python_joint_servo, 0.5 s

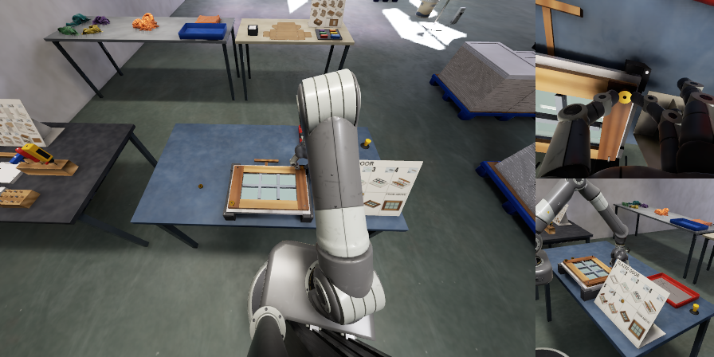R joints -28 42 -23 103 12 47 51, 600 101 921, 0 0 -100, 32 -95 0, 18, tips 0 -22 176, 30 95 176, 0 20 178, -30 98 175. Torso joints 823. Base. Head 11 57. Camera 8 171 1679, 53 10 -84, 19 -98 0
arm.servo_j([-0.490, 0.726, -0.395, 1.793, 0.202, 0.814, 0.897])
arm.gripper.move(0.018)
arm.move_thumb(0.000, -0.022, 0.176)
arm.move_index(0.030, 0.095, 0.176)
arm.move_middle(0.000, 0.020, 0.178)
arm.move_ring(-0.030, 0.098, 0.175)
torso.move(0.823)
base.move(0.000, 0.000, 0.000)
head.move(0.194, 0.996)

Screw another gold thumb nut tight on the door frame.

arm.servo_j([-0.513, 0.733, -0.426, 1.790, 0.220, 0.823, 0.996])
arm.gripper.move(0.027)
arm.move_thumb(0.000, -0.027, 0.176)
arm.move_index(0.030, 0.095, 0.177)
arm.move_middle(0.000, 0.025, 0.178)
arm.move_ring(-0.030, 0.098, 0.176)
head.move(0.193, 0.996)
